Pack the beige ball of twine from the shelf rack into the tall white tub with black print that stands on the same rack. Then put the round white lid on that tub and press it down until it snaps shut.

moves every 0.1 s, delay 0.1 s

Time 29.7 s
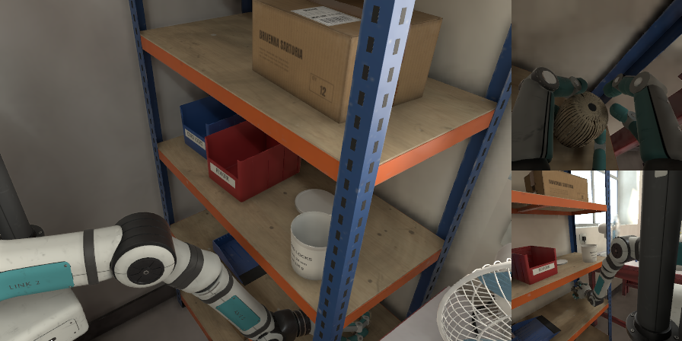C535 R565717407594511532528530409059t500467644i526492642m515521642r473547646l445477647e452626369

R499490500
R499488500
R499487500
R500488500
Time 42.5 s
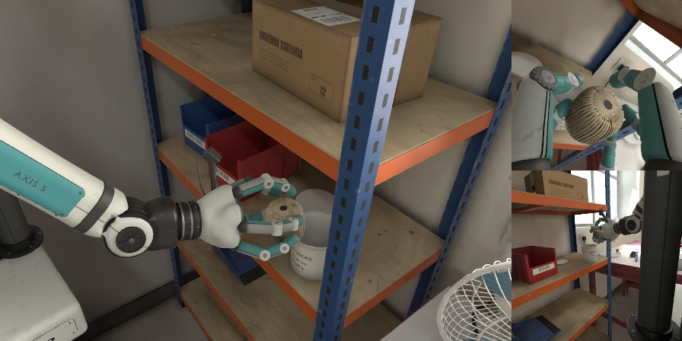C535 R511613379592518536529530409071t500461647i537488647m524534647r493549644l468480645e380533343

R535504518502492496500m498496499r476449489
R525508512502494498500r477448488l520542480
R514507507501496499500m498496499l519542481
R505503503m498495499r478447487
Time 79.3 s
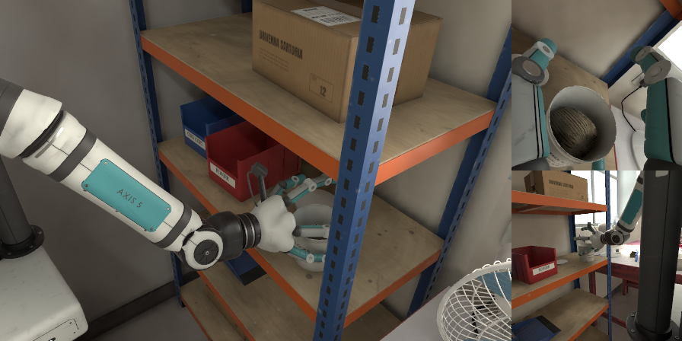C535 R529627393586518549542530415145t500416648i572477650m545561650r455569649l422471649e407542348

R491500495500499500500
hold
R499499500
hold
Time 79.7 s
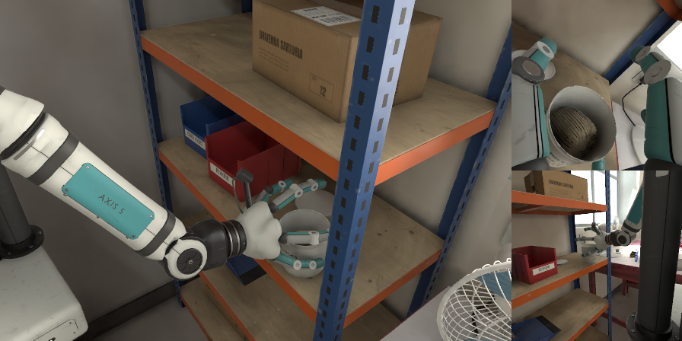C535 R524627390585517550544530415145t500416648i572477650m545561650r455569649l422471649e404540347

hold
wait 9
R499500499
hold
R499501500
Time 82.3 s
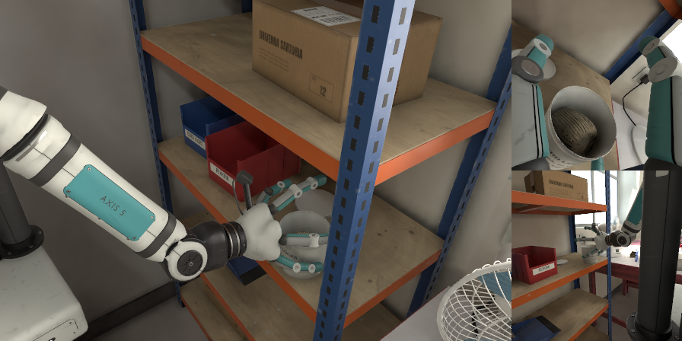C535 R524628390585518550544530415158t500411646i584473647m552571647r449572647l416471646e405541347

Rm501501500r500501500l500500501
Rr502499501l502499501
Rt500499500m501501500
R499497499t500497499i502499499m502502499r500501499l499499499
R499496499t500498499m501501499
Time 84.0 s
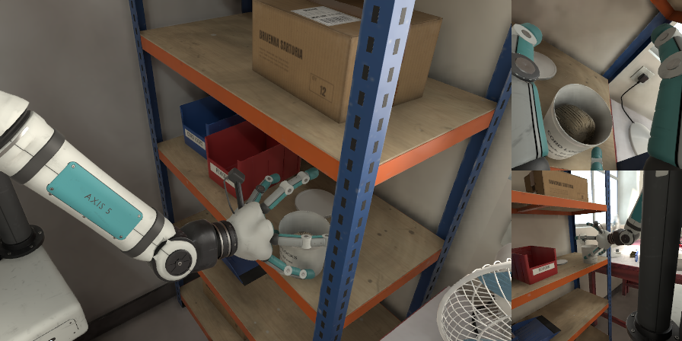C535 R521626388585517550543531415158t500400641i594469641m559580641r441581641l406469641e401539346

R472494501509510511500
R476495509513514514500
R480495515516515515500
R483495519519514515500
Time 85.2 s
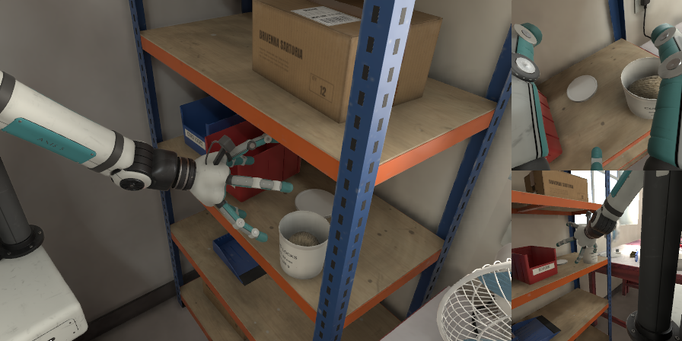C535 R505623410590537524472589464158t500400641i595469641m559580641r441581641l406469641e383534350

R531506535517506503500
R538506532512503501500
R542506528508500499500
R544506524505498498500
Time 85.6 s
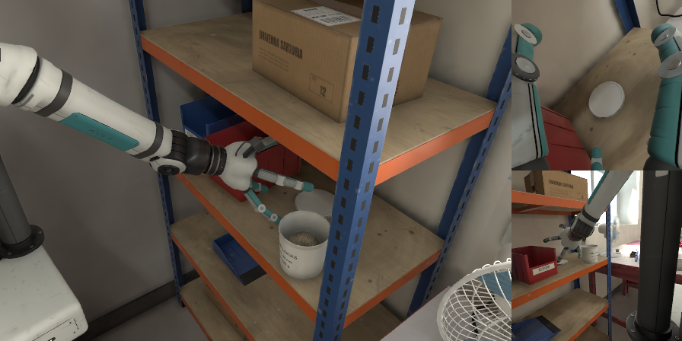C535 R519626425590536524466593488158t500400641i595469641m559580641r441581641l406469641e396539361

R544505521502497497500
R541504518501497497500
R531503513501497497500
R521501508
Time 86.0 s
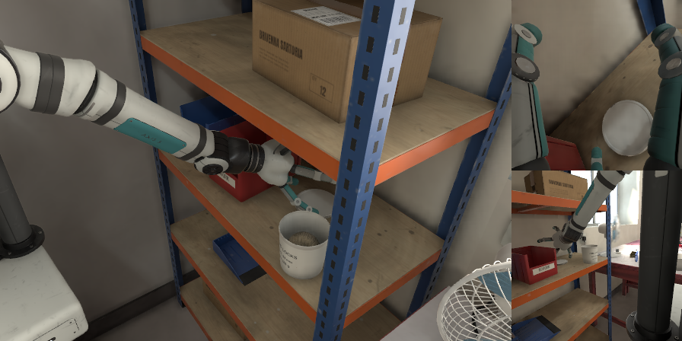C535 R535629434590533528468594491158t500400641i595469641m559580641r441581641l406469641e410548369

R510499503500499498500
hold
hold
hold
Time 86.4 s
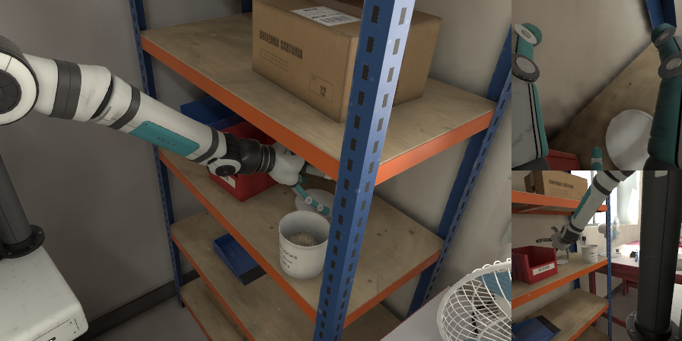C535 R541629437590531530471595491158t500400641i595469641m559580641r441581641l406469641e414552371

hold
R500499499
hold
R500499499
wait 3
R499504499t500501501i499500501m499499501r501499501l501500501
R499509499
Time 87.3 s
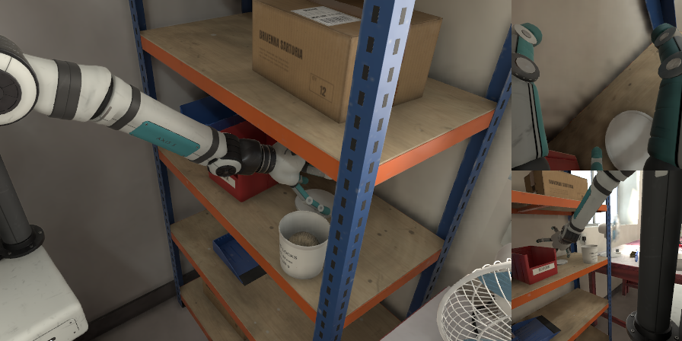C535 R541629436590530530471595491158t500400641i595469641m559580641r441581641l406469641e414552371

R499512499l501500500
R499510499499500500500t500501501i498501501m499499501r501498501l502501501
R498507499t500502501i497501502m498497502r502497502l505502503
R497502499t500503501i495502502m497495502r504495502l507502503
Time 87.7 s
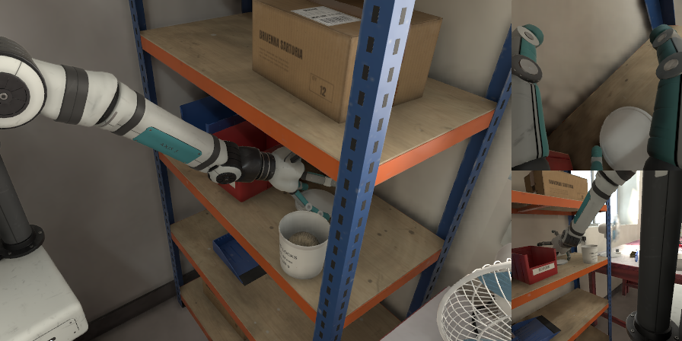C535 R541634436590531530471595490158t500402642i593470642m557579642r442578642l407470642e416553372

R497501499t500503501i495502502m497496502r504497502l506502503
R497501499t500502501i496501502m497497502
R497501499t500503502i496501502m497497502r503498502l504502502
R497501498t500505503i495501503m496496503r504497503l505502503
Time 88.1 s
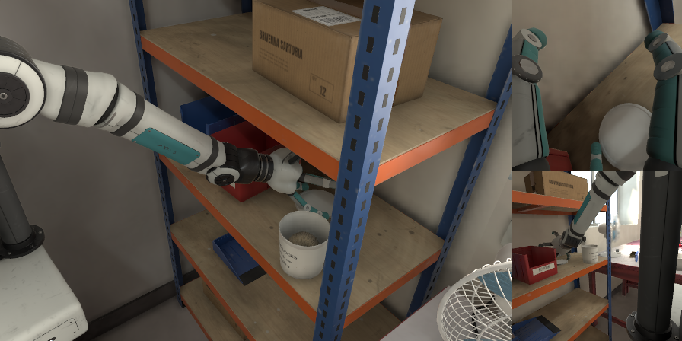C535 R540635436590531530471595490158t500405643i588471644m555574644r445573645l414472646e416553372

R497501498t500506503i494502503m495496503r504496503l506502503
R498502498t500505503i495502503m496497503r504497503l505502502
R498502499m497498502
hold
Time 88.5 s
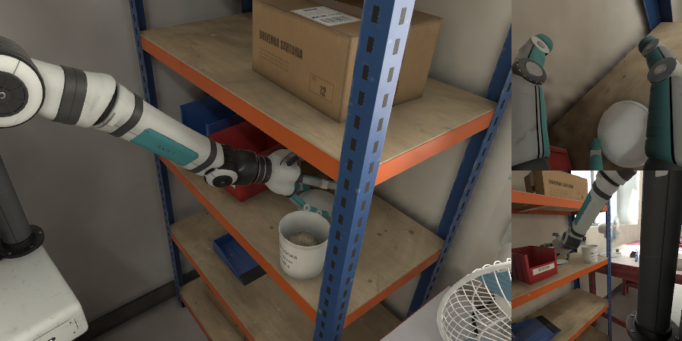C535 R539636435590531530471595490157t500411647i582473648m552569648r448568648l420474648e415553372

R499501500t500501500l501500500
R499502500r502501500
hold
R499502499
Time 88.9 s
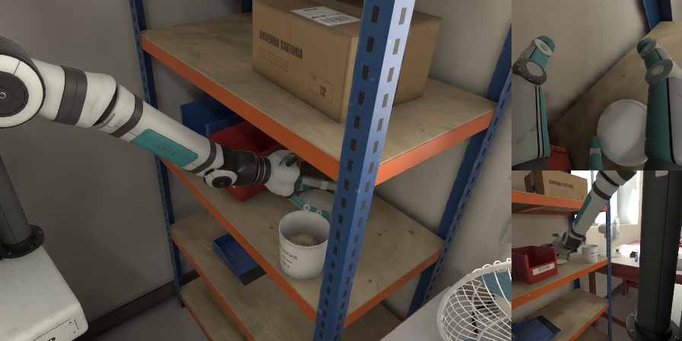C535 R539636436590531530471595490154t500413648i581474649m552567649r448566649l421475649e415553372

R499502499
R499502499
R499503499
hold
R499503499
hold
R499501500
R499499500
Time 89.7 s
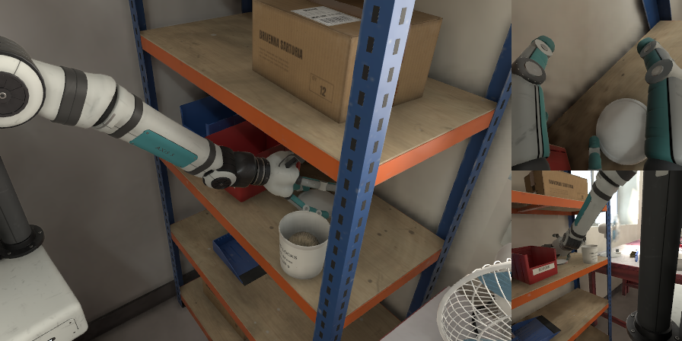C535 R538637435591531529471595490152t500413647i581474649m552564649r448564649l421475649e415553372

R499495499
R499491499
R500487499
R500486500
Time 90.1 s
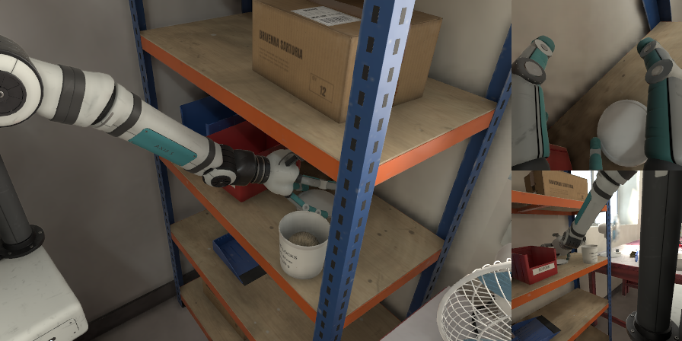C535 R538635435590531530471595490156t500413647i581474649m552568648r448568649l421475649e415552372

hold
R499496500
hold
hold
hold
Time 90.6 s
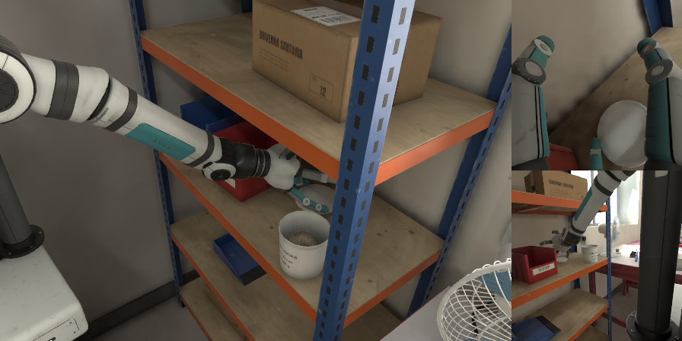C535 R538632436590531530471595490156t500413647i581474649m552568648r448568648l421474649e413551371

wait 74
R491495495501501498500
R481491491501503496500
R470485487501504493500
R463481483501506491500
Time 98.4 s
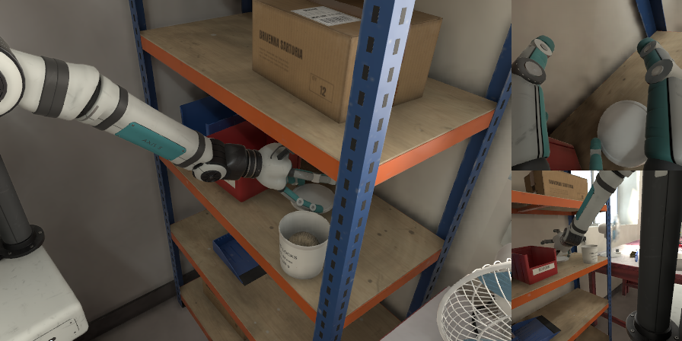C535 R533629433592527527474596492156t500413647i581474649m552568648r448568648l421474649e411549370

R460478480501507490500
R460476479499507490500
R463474477496507492500
R469472473493508494500
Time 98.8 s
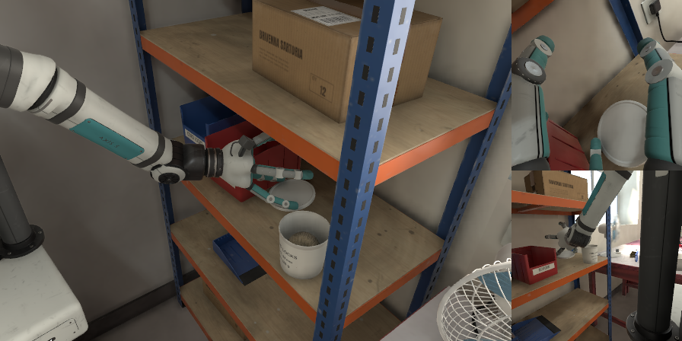C535 R516619424597513519488599493156t500413647i581474649m552569648r448568648l421474649e399542366

R483475468491508498500
R497480465490508503500
R508488465494507506500
R514494468499504506500
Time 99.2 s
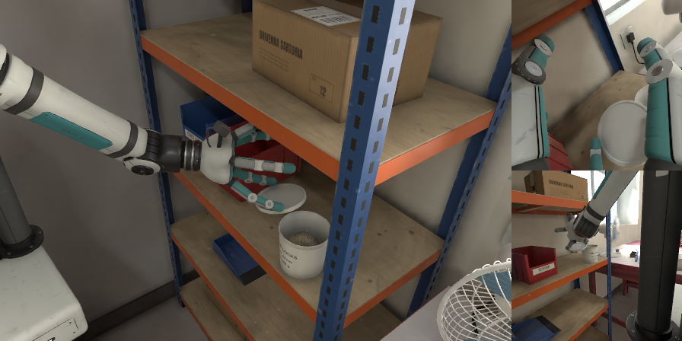C535 R511610410599515506487597482156t500413647i581474649m552569648r448568648l421474649e389537358

R517497471503502506500
R519498472506502506500
R519498473508501507500
R519498474509501507500
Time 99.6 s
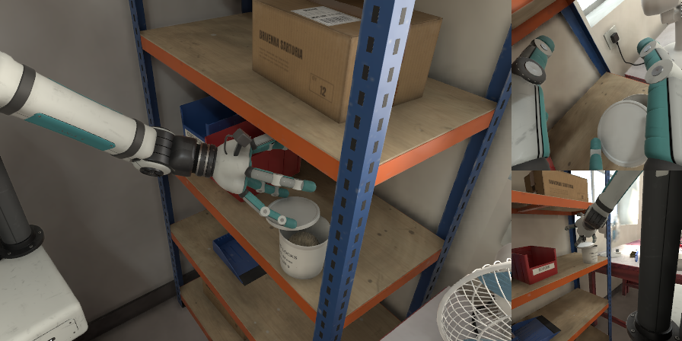C535 R519610398597524504477597488156t500413647i581474649m552569648r448568648l421474649e387535353

R516498478508501506500
R512499484506500504500
R506499491503500502500
hold
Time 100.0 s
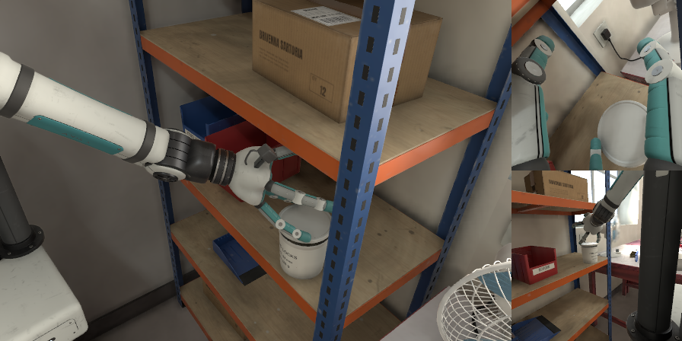C535 R525610390595530506470595497156t500413647i581474649m552569648r448568648l421474649e388535350

hold
hold
hold
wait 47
R499500498501500500500
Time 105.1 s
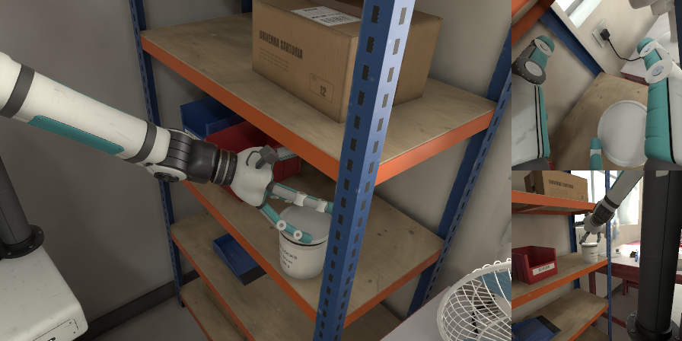C535 R526610390595531506469595498156t500413647i581474649m552569648r448568648l421474649e388535350

R499502494506500500500
R499504490510500501500
R499504492507500501500
R499503497503500500500
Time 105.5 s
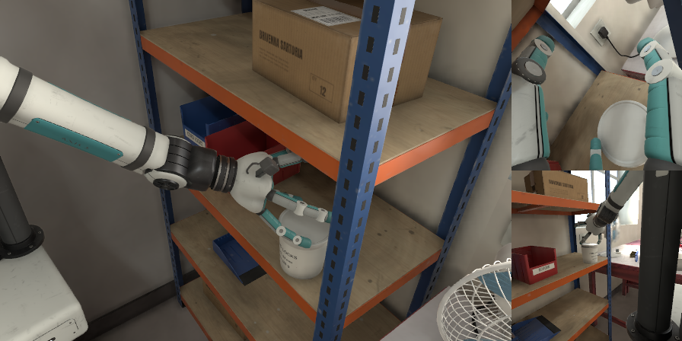C535 R525611388595531509468595506156t500413647i581474649m552569648r448568648l421474649e388535349

R499502501
R499501502
R499500503
R499500503
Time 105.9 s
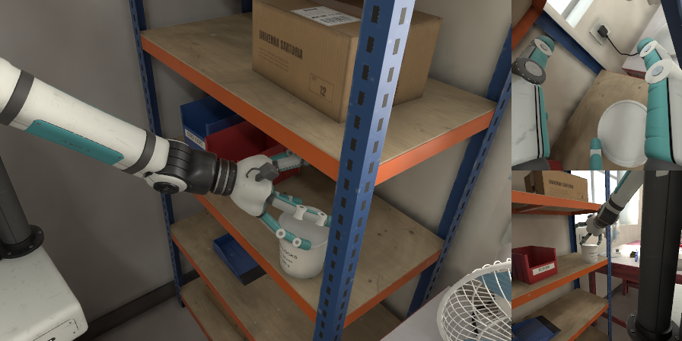C535 R525612388595531509468595508156t500413647i581474649m552568648r448568648l421474649e388535349

R499500503498500500500
R499501504496500500500
R499502504495500499500
R499502504495500499500
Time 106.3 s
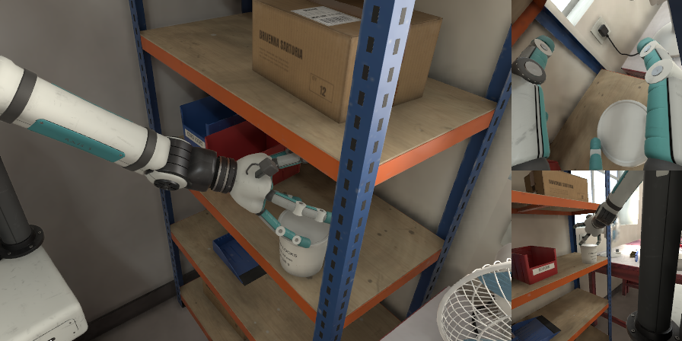C535 R525612389595531508469595504155t500413647i581474649m552567649r448567649l421474649e389535350

R499503504496500500500
R499504503496500500500
R499505501497500500500
R498507500
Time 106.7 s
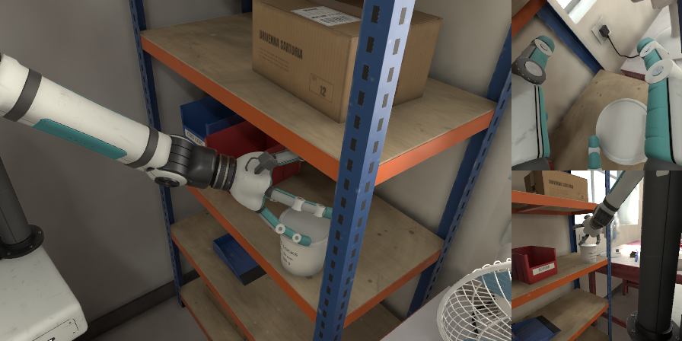C535 R525613391595531506469595499152t500413647i581474649m552566649r448563650l421474649e390536351

R498508500
R498508499
R498509499
R498510499
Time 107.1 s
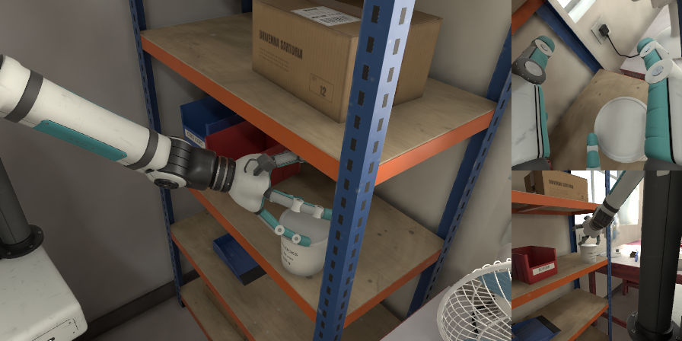C535 R525614391595531506469595498147t500413647i581474649m552563649r449556651l421474649e390536351

R498511499
R498511499
hold
hold
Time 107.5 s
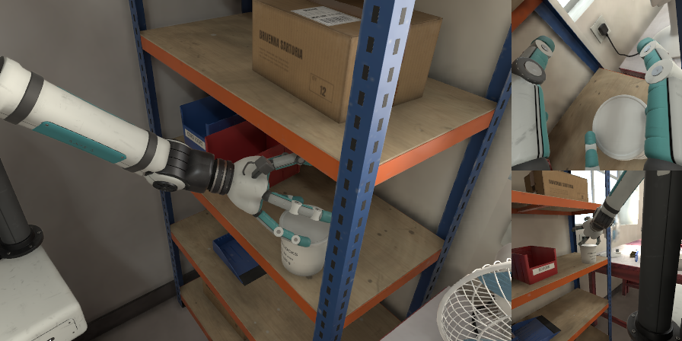C535 R524615391595530506470595499143t500413647i581474649m552559650r449552651l421474649e390536351

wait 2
R500509499
R499511499
R498513499
R498514499
R498514499m497512498
